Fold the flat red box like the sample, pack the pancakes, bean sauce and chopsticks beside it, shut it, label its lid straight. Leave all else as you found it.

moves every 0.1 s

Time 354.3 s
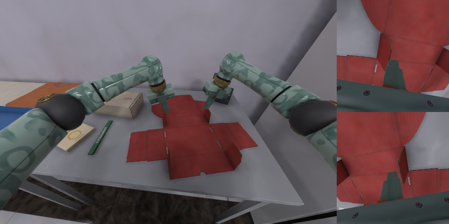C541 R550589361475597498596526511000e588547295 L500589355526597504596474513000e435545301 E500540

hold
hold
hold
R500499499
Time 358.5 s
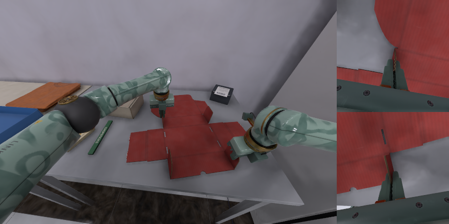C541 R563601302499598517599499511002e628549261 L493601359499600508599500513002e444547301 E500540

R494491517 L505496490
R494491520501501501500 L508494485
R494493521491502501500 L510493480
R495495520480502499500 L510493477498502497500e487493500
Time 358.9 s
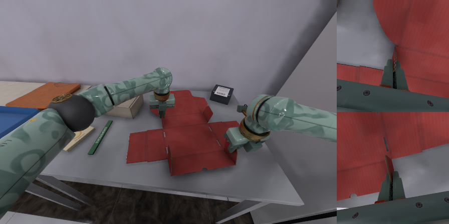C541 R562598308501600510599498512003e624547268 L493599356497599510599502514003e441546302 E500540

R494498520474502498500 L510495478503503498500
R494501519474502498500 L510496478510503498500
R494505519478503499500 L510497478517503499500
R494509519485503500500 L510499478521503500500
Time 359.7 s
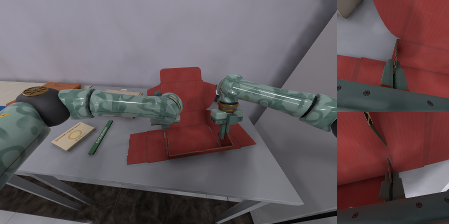C541 R560601324504596471599499513003e606546286 L495597343490582557599501515003e429541301 E500540

R497518514518502503500 L508518482502504498500
R497516512515503503500 L507520485501503499500
R498513509511503502500 L506521488499503499500
R498510506508502501500 L505521490
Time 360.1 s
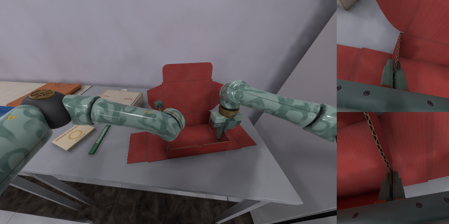C540 R560605328501599489599500512003e609551284 L496601338491578562599500514003e430543302 E500540

R498508504 L503519493
R498507502 L503517496
R499507501 L502515500
R499508500 L502513502
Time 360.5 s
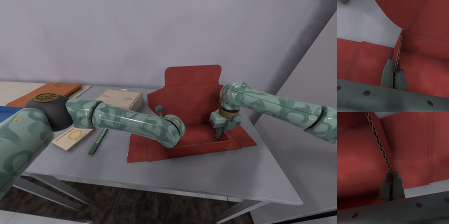C540 R560606329501600492599500512003e610552283 L496604336492578562599500513003e430545302 E500540

L501512502
hold
hold
R500504500500501500522
R501498500499501500500e500501500
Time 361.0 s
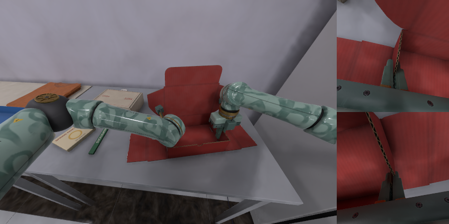C540 R559606329501600492599500511004e610552283 L496604336492578562599500513002e430546302 E500540

R501483502502501500500
R503467505506501500495
R510462507506500501500
R519466510505500501490
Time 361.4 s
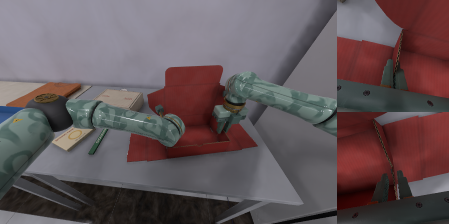C540 R560597329501600497599500511019e612547281 L497604336492579561599500513002e430546302 E500540

R532476514
R542485518501500500492
R548494518
R549501517
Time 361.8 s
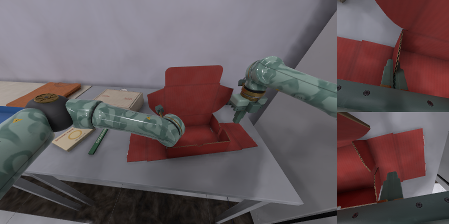C540 R577587335499600500599500511000e617543277 L497604336492579561599500513002e430545302 E500540

R549508516
R548514515
R543521512
R536526510
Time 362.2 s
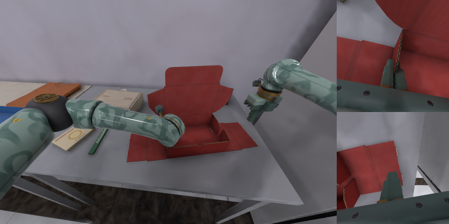C540 R597592341499600500599501511000e620547273 L496604336492579561599500513002e430545302 E500540

R523532507
R510535504
R502524502
R500510501
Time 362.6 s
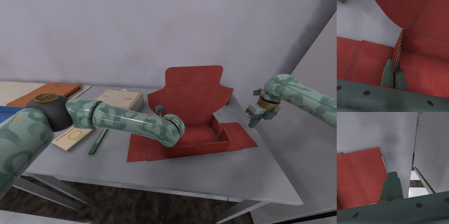C541 R604604342500600500599500511000e620552272 L496604336492579561599500513002e430545302 E500540

hold
R500501501
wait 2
R500501502
R500502503
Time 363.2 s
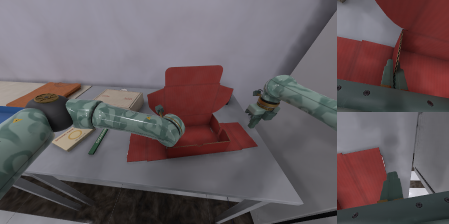C540 R604604342500600500599500511000e620552272 L497604336492579561599500513002e430546302 E500540

hold
hold
hold
R499507501
R498514500
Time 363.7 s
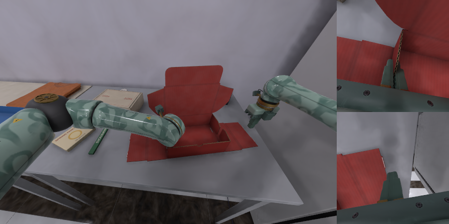C540 R604605343500600500599500511000e620553273 L497604336492579561599500513002e430546302 E500540

R498518500
R498516501
R497510500
R494504500
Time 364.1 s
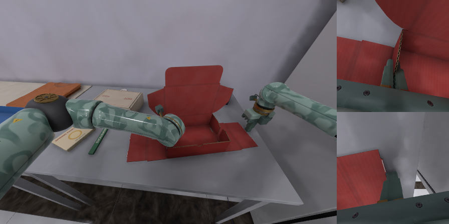C540 R603611342500600500599500511000e619555272 L497604336492579561599500513002e430545302 E500540

R493502500
R493502500
R494500501
R494498501
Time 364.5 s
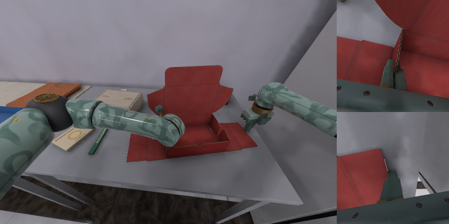C540 R601611342501600500599499510000e619555273 L496604336492579561599500513002e430545302 E500540

R494494501
R494491501
R493489501499500504500
R492488501499500508500
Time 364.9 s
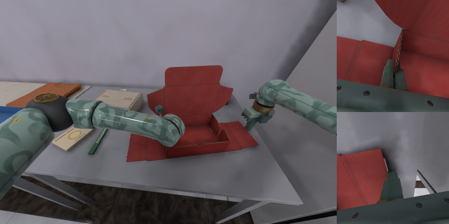C540 R601608342501600500599499510000e619554273 L496604336492579561599500513002e430545302 E500540

R490486501499500512500
R488485501498500515500
R484484501498500517500
R480484500498500519500
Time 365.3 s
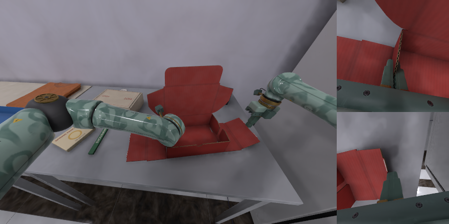C540 R598601341482598498598518510000e620552272 L496604336492579561599500513002e430546302 E500540

R476486500498500521500
R473491499497499520500
R472495498498500512500
R473498498499500505500
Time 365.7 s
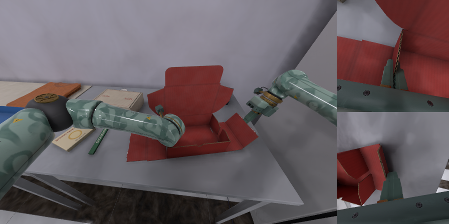C541 R588596340459591495591541509000e620553272 L496604336492579561599500513002e430545301 E500540

R480507499
R488518500
R494525500
R497528500
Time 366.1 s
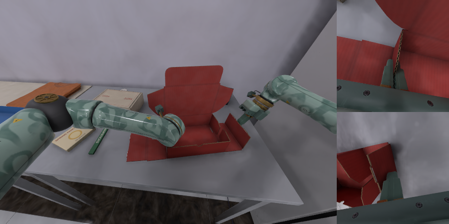C540 R583601340458591495590542509000e619556272 L496604336492579561599500513002e430546302 E500540

R498526500
R497521501
R497510501
R496501500
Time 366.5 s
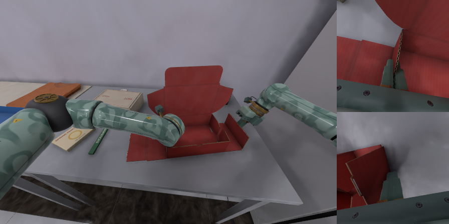C540 R582608340458591496590542509000e619559272 L496605336492579561599500513002e430546302 E500540

R495493500
R493487500
R491484500
R488482500
